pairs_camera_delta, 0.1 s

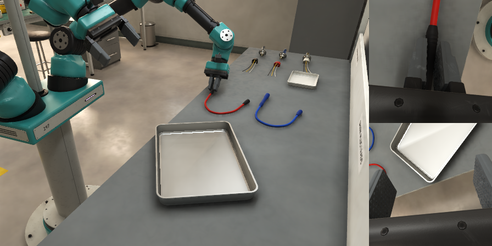R -162 -186 729, 67 74 10, -60 61 -52, 94. L 121 -150 1226, -23 97 -10, -93 -19 32, 12. Camera 528, 0 -86 -51

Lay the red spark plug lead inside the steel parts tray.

R: position x=+0 y=+0 z=+0 | L: position x=+0 y=-40 z=-24 rotation rx=+0.1 ry=+0.0 rz=-0.1 grip=-12
